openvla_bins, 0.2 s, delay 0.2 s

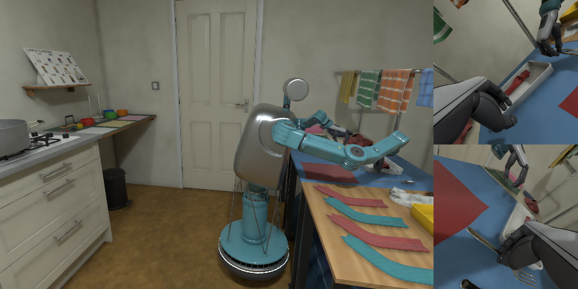R 864 133 1266, 0 96 29, 24 -28 93, 2, tips 15 39 125, 21 56 126, 4 56 125. L 796 -5 1506, 23 95 22, -94 16 30, 21, tips 15 -29 124, 21 -64 126, 4 -65 125. Base. Camera 1322, 0 -96 -29

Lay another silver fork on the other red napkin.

119 126 129 128 140 132 0 128 128 128 128 128 128 128 128 128 128 128 128 128 128 128 55 128 128 128 128 128 128 128 128 128 128 128 128
